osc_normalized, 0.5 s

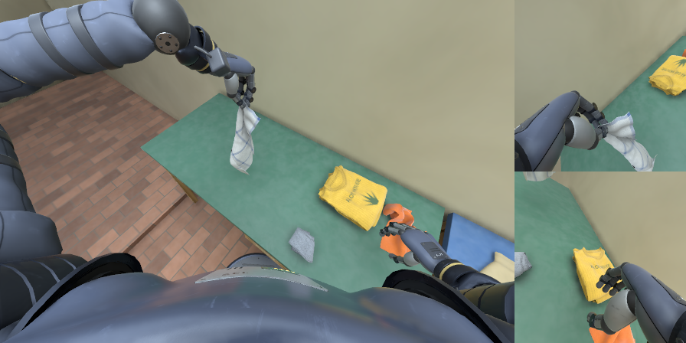R 223 -382 982, 14 2 -99, 98 12 14, 45, tips 14 17 124, 21 77 125, 4 77 125, -13 77 122, -28 79 109. L 501 58 1244, 6 -7 -100, -71 70 -9, 0, tips 16 -44 122, 21 -55 125, 4 -57 125, -13 -51 122, -28 -53 109. Base. Head 3 58. Camera 118 2 1527, 53 3 -85, 5 -100 0

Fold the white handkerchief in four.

[0.000, 0.000, 0.000, 0.000, 0.000, 0.000, 0.06, 0.000, 0.000, 0.000, 0.000, 0.000, 0.000, 0.000, 0.000, 0.000, 0.000, 0.000, 0.000, 0.000, 0.000, 0.000, 0.000, 0.002, 0.004, 0.000, 0.000, 0.000, 1.00, 0.000, 0.000, 0.000, 0.000, 0.000, 0.000, 0.000, 0.000, 0.000, 0.000, 0.000, 0.000, 0.000, 0.000, 0.000, -0.010, 0.000, -0.002, 0.000, 0.000]
